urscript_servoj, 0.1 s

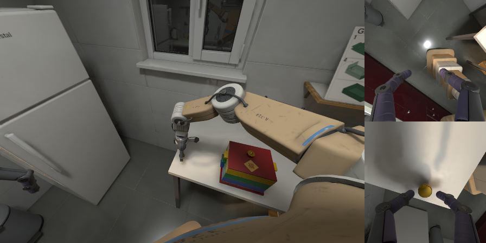R joints 82 9 -125 56 -54 11 -10, 460 -211 845, 0 0 -100, -89 45 0, 46, tips 0 -31 146, 0 31 147. L joints 130 38 -108 116 -83 31 -104, 341 265 1165, 0 0 -100, 0 -100 0, 59, tips 0 38 146, 0 -38 146. Torso joints 605. Base. Head -26 43. Camera 92 -35 1480, 66 -32 -68, -44 -90 0
servoj([1.4226, 0.1594, -2.1747, 0.9782, -0.9494, 0.1973, -0.1677]) # right
rq_move(163) # right
set_thumb([0.000, -0.031, 0.146]) # right
set_index([0.000, 0.031, 0.147]) # right
servoj([2.2672, 0.6573, -1.8817, 2.0324, -1.4512, 0.5359, -1.8202]) # left
rq_move(135) # left
set_thumb([0.000, 0.038, 0.146]) # left
set_index([0.000, -0.038, 0.146]) # left
set_torso([0.605])
set_base([0.000, 0.000, 0.0000])
set_head([-0.4502, 0.7502])

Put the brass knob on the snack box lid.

servoj([1.3822, 0.1402, -2.1904, 0.9203, -0.9193, 0.2035, -0.1893]) # right
rq_move(162) # right
rq_move(134) # left
set_thumb([0.000, 0.039, 0.146]) # left
set_index([0.000, -0.038, 0.147]) # left
